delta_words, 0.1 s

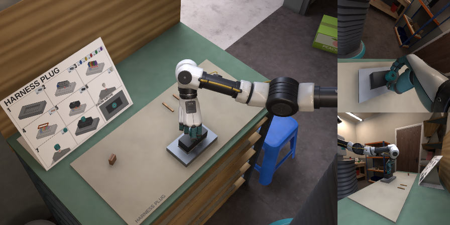R 97 1144 771, 0 100 0, 13 0 -99, 37, tips 15 21 125, 24 73 125, 6 73 125, -10 40 66, -21 39 59. Base. Camera 1247, 1 80 60, 100 -1 0

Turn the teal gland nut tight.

R up 1 away 1 ccw 1 open 1t500500500i500500500m500500500r500500500l500500500 B500500500
